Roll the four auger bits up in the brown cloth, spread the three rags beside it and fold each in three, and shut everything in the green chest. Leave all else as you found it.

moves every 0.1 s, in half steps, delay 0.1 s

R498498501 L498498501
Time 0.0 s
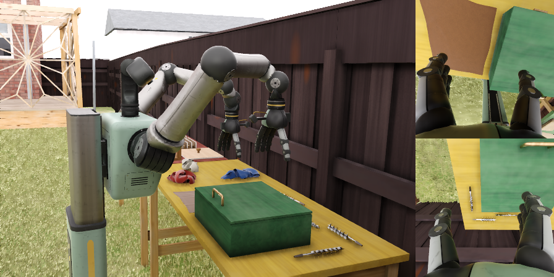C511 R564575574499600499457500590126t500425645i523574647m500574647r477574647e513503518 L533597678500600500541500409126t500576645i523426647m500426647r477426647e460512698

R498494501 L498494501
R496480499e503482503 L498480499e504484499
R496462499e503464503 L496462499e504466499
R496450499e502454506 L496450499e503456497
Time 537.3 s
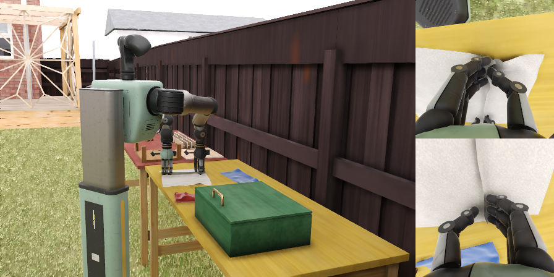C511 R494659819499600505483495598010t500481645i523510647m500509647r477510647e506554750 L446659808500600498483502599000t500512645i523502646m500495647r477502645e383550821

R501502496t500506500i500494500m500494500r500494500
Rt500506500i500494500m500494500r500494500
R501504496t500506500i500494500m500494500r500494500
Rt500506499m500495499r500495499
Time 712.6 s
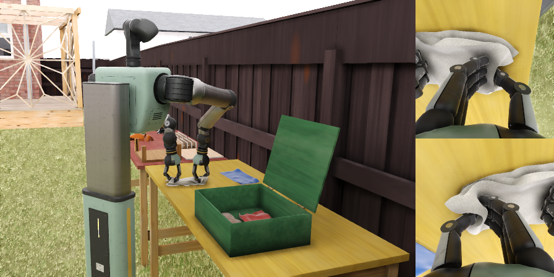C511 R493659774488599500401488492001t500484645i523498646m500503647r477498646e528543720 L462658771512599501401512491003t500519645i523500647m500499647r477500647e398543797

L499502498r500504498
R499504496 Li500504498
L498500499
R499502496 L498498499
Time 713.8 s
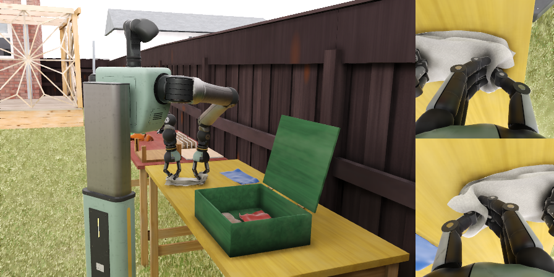C511 R493653774488599499401488492000t500486645i523497645m500503648r477497645e530539719 L461652771513599501401513491001t500517645i523502646m500498647r477502646e397540798

R499476498 L499476498
R499478498 L499478498
R499484498 L499484496
R499486498 L499488498
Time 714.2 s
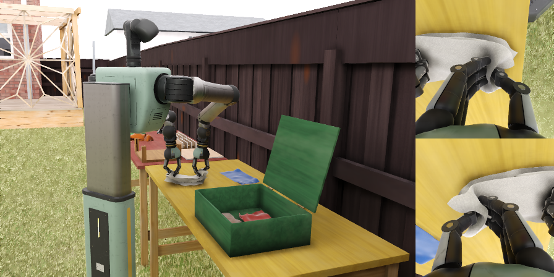C511 R493649774488599499401488491000t500486645i523497645m500503648r477497645e531536719 L461648771513599501401513491001t500517645i523502646m500498647r477502646e396537799

L499490498
R501496498
hold
hold
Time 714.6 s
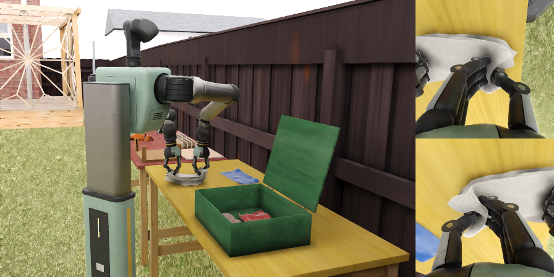C511 R493648774488599499401488491000t500486645i523497645m500503648r477497645e531536719 L462647771513599501401513491001t500517645i523502646m500498647r477502646e396537799

R499498496
hold
R499498498
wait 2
R498494499 L499496498
R497490497 L502490499
R497484497 L502484499
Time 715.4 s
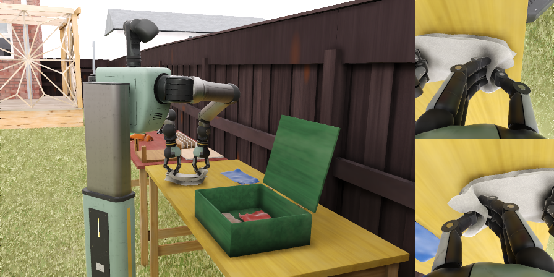C511 R493647774488599499401488492000t500486645i523497645m500503648r477497645e532535719 L462647771512599501401513491001t500517645i523502646m500498647r477502646e396536799

R499480498 L499482498e501484502
R499476498 L497478497
R499472498 L499472498
R499468496 L499468498
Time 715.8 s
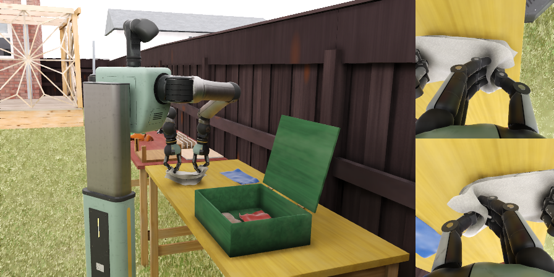C511 R493643774488599499401488492000t500486645i523496645m500503648r477496645e533532718 L462642771513599501401513491001t500517645i523502645m500498647r477502646e395533799

R499466498 L499468498
R499464498 L499468498
R499466496 L499466498
R499470498e501480502 L499470496
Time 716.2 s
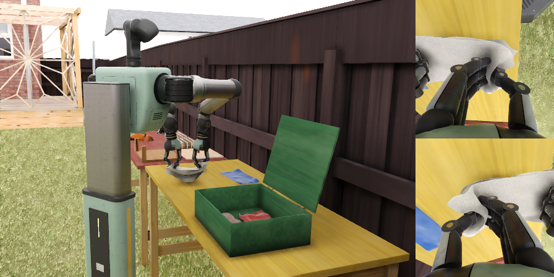C511 R493636774488599499401488491000t500486645i523496645m500503648r477496645e534528717 L462636771513599501401513491001t500517645i523502645m500498647r477502646e394529800

R499474498e501480502 L499474498
R499480498 L499482498
R499488498 L499488498
R499492498
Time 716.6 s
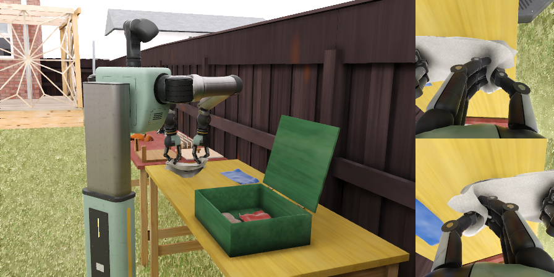C511 R493631774488599499401488491000t500486645i523496645m500503648r477496645e534525717 L462631771513599501401513491001t500517645i523502645m500498647r477502646e394526800

hold
hold
hold
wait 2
R500494494500504500500 L499492498500502500500
